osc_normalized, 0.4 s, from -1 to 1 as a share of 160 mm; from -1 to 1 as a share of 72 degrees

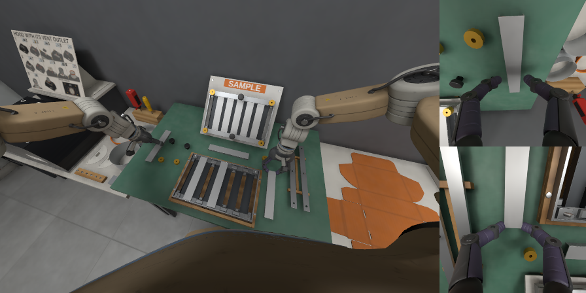R 346 -280 15, -11 5 -99, 39 92 0, 25, tips 0 -20 145, 0 21 146. L 551 235 48, 37 -17 -91, 42 91 0, 39, tips 0 28 146, 0 -27 146. Base. Camera 90 -10 600, 58 -8 -81, -14 -99 0

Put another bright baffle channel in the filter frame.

[-0.008, -0.022, 0.004, 0.000, 0.000, 0.000, 0.49, 0.000, -0.162, 0.061, 0.000, 0.236, 0.102, 0.000, 0.000, 0.000, 0.000, 0.000, 0.000, 0.39, 0.000, 0.000, 0.000, 0.000, 0.000, 0.000, 0.000, 0.000, 0.000]
